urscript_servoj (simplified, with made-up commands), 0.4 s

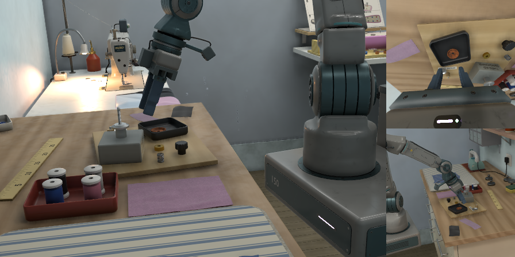R joints 117 22 102 133 -29 32 5, 426 -144 71, 39 -1 -92, 3 100 0, 39. Torso joints 443. Camera 609 788 310, -27 -91 -30, -95 30 -5
servoj([2.0413, 0.3763, 1.7842, 2.3147, -0.4975, 0.5653, 0.0894])
rq_move(164)
set_torso([0.443])

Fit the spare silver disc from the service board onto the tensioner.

servoj([1.7578, 0.5828, 1.5394, 2.1470, -0.5881, 0.6924, -0.1966])
